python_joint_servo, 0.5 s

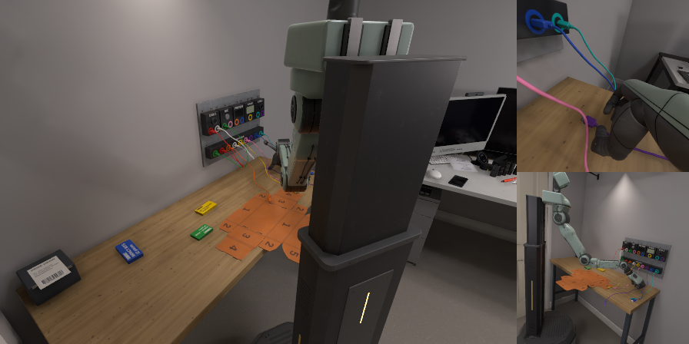R joints 21 31 67 -3 -54 43, 795 -243 26, 36 26 -89, 58 -82 0, 15, tips 22 32 128, 23 81 130, 8 52 90, -14 49 80. Torso joints 647. Base. Camera -448 383 689, 82 -35 -45, -39 -92 0
arm.servo_j([0.369, 0.546, 1.162, -0.046, -0.936, 0.758])
arm.gripper.move(0.015)
arm.move_thumb(0.022, 0.032, 0.128)
arm.move_index(0.023, 0.081, 0.130)
arm.move_middle(0.008, 0.052, 0.090)
arm.move_ring(-0.014, 0.049, 0.080)
torso.move(0.647)
base.move(0.000, 0.000, 0.000)

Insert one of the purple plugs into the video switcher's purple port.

arm.servo_j([0.306, 0.582, 1.023, -0.214, -0.858, 1.007])
arm.gripper.move(0.016)
arm.move_thumb(0.022, 0.031, 0.129)
arm.move_ring(-0.013, 0.048, 0.079)
